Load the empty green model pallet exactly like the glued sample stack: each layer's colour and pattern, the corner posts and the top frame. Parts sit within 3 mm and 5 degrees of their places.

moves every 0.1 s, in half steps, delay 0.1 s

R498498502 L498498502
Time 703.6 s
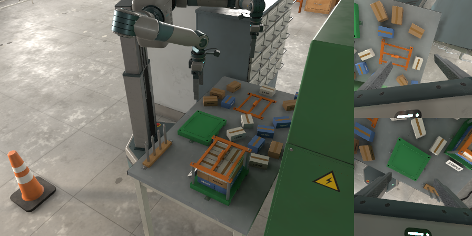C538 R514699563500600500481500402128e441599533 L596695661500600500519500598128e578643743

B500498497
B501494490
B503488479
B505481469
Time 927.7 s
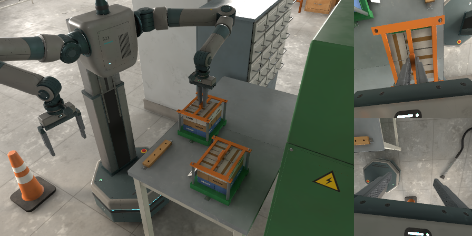C538 R379699468500600500431500428128e301599482 L519727571501600500415501553013e552635645

L500514502
L498512502
L498508502
hold
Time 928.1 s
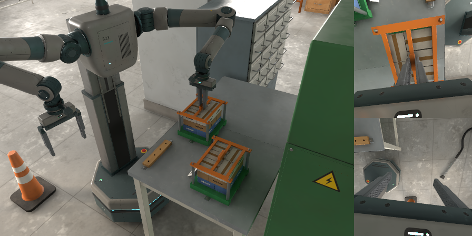C538 R379699468500600500431500428128e301599482 L519729571500600500415500553013e552637645

L500504502498500500500
hold
L500498502500500500500
hold
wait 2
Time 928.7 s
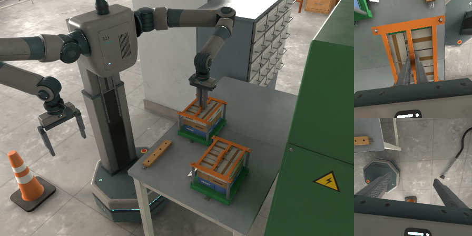C538 R379699468500600500431500428128e301599481 L519729570500600500415500553013e552637645

hold
hold
hold
hold
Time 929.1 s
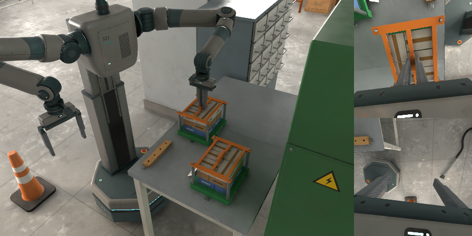C538 R379699468500600500431500428128e301599482 L519729570500600500415500553013e552637645

L500498504498500500521
hold
hold
hold
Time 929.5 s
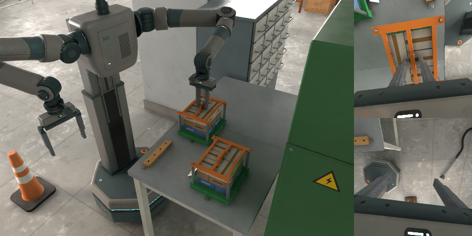C538 R379699468500600500431500428128e301599482 L519729571500600499415501553034e552637646

L500498502
L500488502
L500474502500500500540
L500448502500500500540
L498426504500500500534
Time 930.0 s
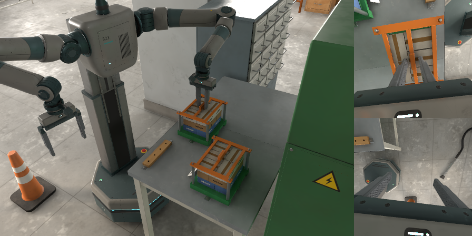C538 R379699467500600500431500428128e301599481 L519727570500600499415501553046e552636646

L498404504
L498392504
L498398504e496444508
L500414504e496448508
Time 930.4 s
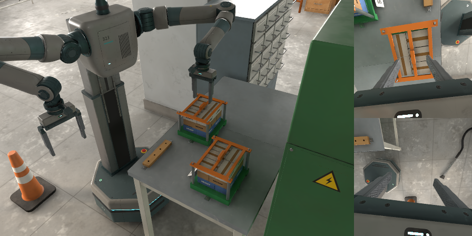C538 R379699468500600500431500428128e301599481 L519712571500600499415501553080e551627649

L500436504
L500458502
L500476502
L500488502
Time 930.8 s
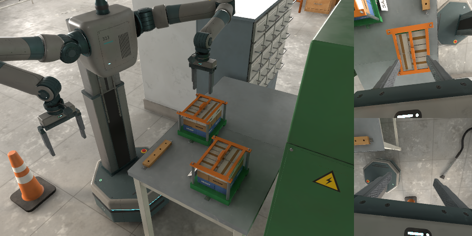C538 R379699468500600500431500428128e301599481 L519703571500600499415501553080e551622649

hold
hold
hold
hold
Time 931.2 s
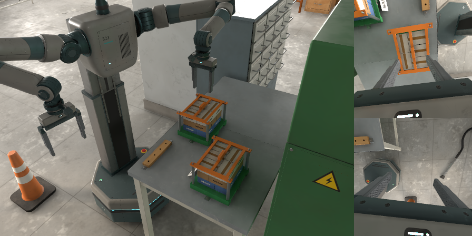C538 R379699468500600500431500428128e301599481 L519701571500600499415501553080e551622649

hold
hold
hold
hold
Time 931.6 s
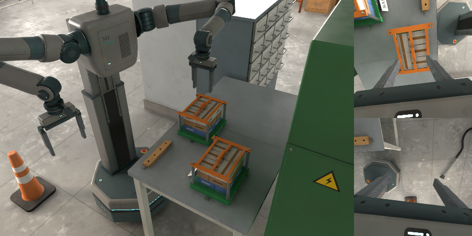C538 R379699468500600500431500428128e301599481 L519701571500600499415501553080e551622649

hold
hold
hold
hold
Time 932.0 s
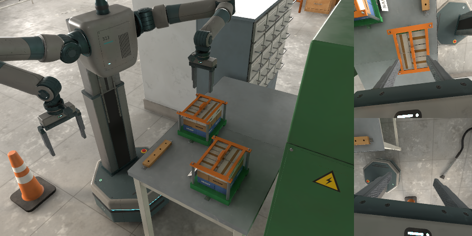C538 R379699468500600500431500428128e301599481 L519701571500600499415501553080e551622649

done
